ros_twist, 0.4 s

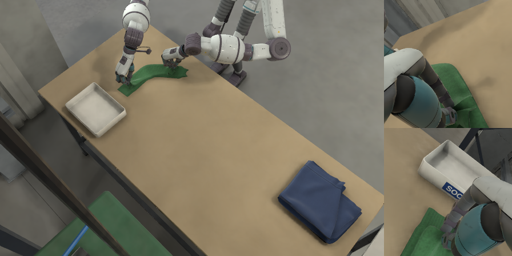R 906 13 50, 0 -1 -100, 100 6 0, 0, tips 22 54 150, 29 70 154, 5 67 152. L 681 121 49, 4 -4 -100, -57 82 -6, 0, tips 23 -47 152, 25 -66 153, 9 -56 79. Base. Camera 1520 1111 1677, -34 -35 -88, -68 73 -2

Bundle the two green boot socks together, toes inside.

right_twist: {linear: {x: 0.007, y: 0.012, z: -0.026}, angular: {x: 0.00, y: 0.00, z: 0.00}}
right_gripper: {position: 0.000}
right_thumb: {thumb_x: 0.000, thumb_y: 0.000, thumb_z: 0.000}
right_index: {index_x: 0.000, index_y: 0.000, index_z: 0.000}
right_middle: {middle_x: 0.000, middle_y: 0.000, middle_z: 0.000}
left_twist: {linear: {x: 0.007, y: 0.013, z: -0.025}, angular: {x: 0.01, y: 0.00, z: 0.00}}
left_gripper: {position: 0.000}
left_thumb: {thumb_x: 0.000, thumb_y: 0.000, thumb_z: 0.000}
left_index: {index_x: 0.000, index_y: 0.000, index_z: 0.000}
left_middle: {middle_x: 0.000, middle_y: 0.000, middle_z: 0.000}
cmd_vel: {linear: {x: 0.000, y: 0.000}, angular: {z: 0.000}}
